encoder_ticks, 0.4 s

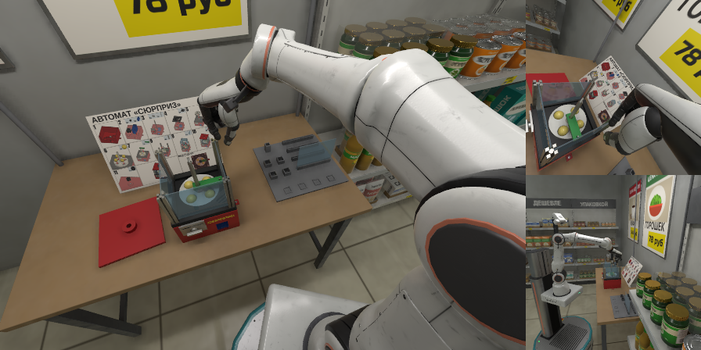R joints -32 1 102 16 56 -66, 481 383 300, 1 5 -100, 39 92 5, 3, tips 21 48 176, 22 84 178, 9 62 105, -14 57 94, -30 56 84. Torso joints 428. Base. Camera 16 173 722, 63 12 -77, 19 -98 0
1689,2055,3207,2234,2682,1303,3,21,48,176,22,84,178,9,62,105,-14,57,94,-30,56,84,428,0,0,2048

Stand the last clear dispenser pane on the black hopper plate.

1773,2045,3265,2149,2552,1547,3,21,48,176,22,84,178,9,62,104,-14,57,94,-30,56,84,428,0,0,2048
